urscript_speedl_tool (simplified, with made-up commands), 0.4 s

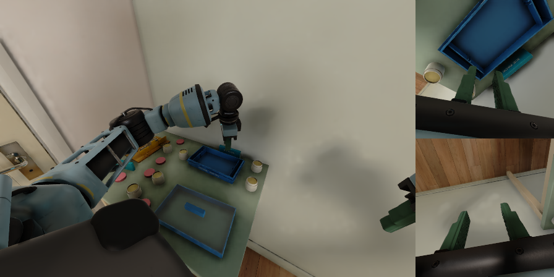R 348 257 113, 6 99 13, -89 0 46, 50. L 80 323 470, 7 98 18, -4 -18 98, 27. Base. Head 41 32. Camera 799, 0 53 85, 100 0 0

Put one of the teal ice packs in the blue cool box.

right: speedl(in_tool([0.000, 0.000, 0.000, 0.00, 0.00, 0.00]), a=5)
right: rq_move(140)
left: speedl(in_tool([-0.030, 0.106, 0.108, -0.21, -0.08, 0.64]), a=5)
left: rq_move(192)
set_base([0.000, 0.000, 0.000])
set_head([0.00, 0.00])
